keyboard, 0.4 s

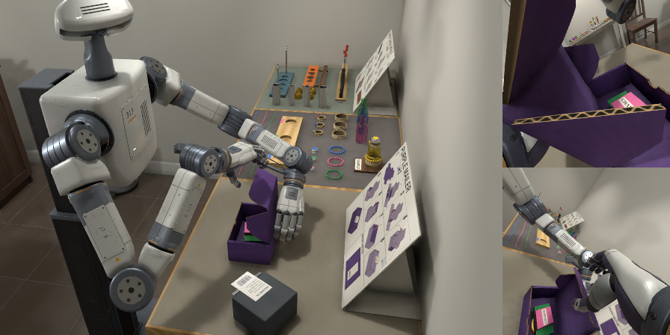R -36 695 1096, 28 90 34, 58 -44 69, 70, tips 15 4 124, 21 89 126, 4 89 125, -12 89 122, -27 89 109. L 49 894 1073, -20 95 -24, 10 26 96, 40, tips 15 -19 124, 21 -74 125, 4 -74 125, -12 -75 122, -27 -77 110. Base. Camera 1765, -2 53 85, 100 3 0

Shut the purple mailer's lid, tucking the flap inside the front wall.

R> d41 r3 w3 i1 e5 l1 L> x1
